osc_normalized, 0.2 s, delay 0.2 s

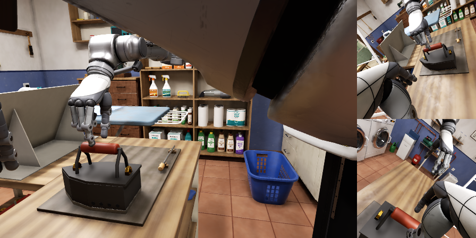R 680 -34 174, -1 2 -100, 38 93 1, 22, tips 14 24 134, 16 78 135, 7 47 79, -11 44 70. L 750 216 207, 0 0 -100, -26 97 0, 104, tips 9 10 133, 25 -112 135, 6 -113 135, -11 -113 131. Camera 576 453 327, -18 -95 -24, -98 19 -2

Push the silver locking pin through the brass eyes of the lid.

[-0.133, -0.089, 0.046, 0.011, 0.037, 0.283, 0.67, 0.000, 0.016, -0.003, 0.000, -0.011, -0.003, 0.000, 0.000, 0.000, 0.000, 0.000, 0.000, 0.000, 0.000, 0.000, 0.000, 0.000, 0.000, -1.00, 0.000, 0.000, 0.000, 0.000, 0.000, 0.000, 0.000, 0.000, 0.000, 0.000, 0.000, 0.000]
